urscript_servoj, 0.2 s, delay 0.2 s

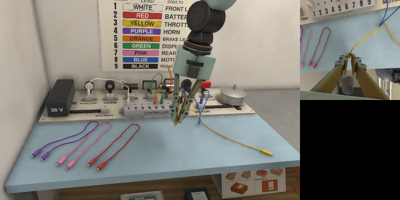R joints -46 41 115 18 21 43, 509 542 991, -2 13 -99, -26 -96 -12, 11. Torso joints 252. Base. Camera -120 771 1414, 86 -17 -49, -16 -99 6
servoj([-0.7952, 0.7238, 1.9987, 0.3206, 0.3581, 0.7561])
rq_move(239)
set_torso([0.252])
set_base([0.000, 0.000, 0.0000])

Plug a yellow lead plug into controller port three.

servoj([-0.8561, 0.7519, 1.8740, -0.2497, 0.3429, 1.2644])
rq_move(247)
set_base([0.000, 0.000, -0.0001])
